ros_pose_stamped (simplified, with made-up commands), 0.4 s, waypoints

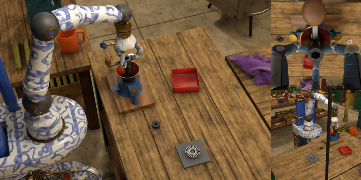R 450 131 993, 1 0 -100, 49 87 1, 32, tips 0 -25 132, 20 12 132, -21 12 132. Base. Camera 179 -1192 2295, 15 66 -74, 96 -27 -5
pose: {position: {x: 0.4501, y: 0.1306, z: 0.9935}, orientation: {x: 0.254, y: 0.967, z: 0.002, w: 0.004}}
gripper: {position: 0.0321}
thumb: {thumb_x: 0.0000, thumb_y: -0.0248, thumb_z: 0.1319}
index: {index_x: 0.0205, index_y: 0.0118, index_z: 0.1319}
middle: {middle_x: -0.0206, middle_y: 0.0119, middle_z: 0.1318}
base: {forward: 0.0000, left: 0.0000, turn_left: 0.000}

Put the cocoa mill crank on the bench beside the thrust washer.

pose: {position: {x: 0.4683, y: 0.1515, z: 1.0240}, orientation: {x: 0.254, y: 0.967, z: 0.001, w: 0.003}}
gripper: {position: 0.0175}
thumb: {thumb_x: 0.0000, thumb_y: -0.0126, thumb_z: 0.1247}
index: {index_x: 0.0044, index_y: 0.0019, index_z: 0.1209}
middle: {middle_x: -0.0037, middle_y: 0.0018, middle_z: 0.1209}
